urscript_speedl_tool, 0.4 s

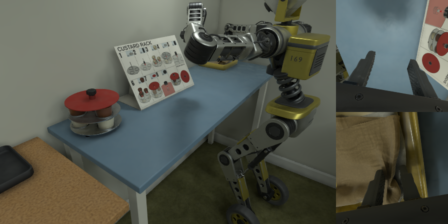R 424 420 1701, -13 98 -15, 63 20 75, 26. L 126 262 1027, 7 99 12, -60 -6 80, 55. Base. Camera 463, 0 46 89, 100 0 0

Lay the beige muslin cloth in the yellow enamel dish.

speedl(in_tool([0.001, 0.025, -0.010, -0.12, 0.01, 0.00]), a=5) # right
rq_move(196) # right
speedl(in_tool([0.000, 0.000, 0.000, 0.00, 0.00, 0.00]), a=5) # left
rq_move(128) # left
set_base([0.000, 0.000, 0.000])
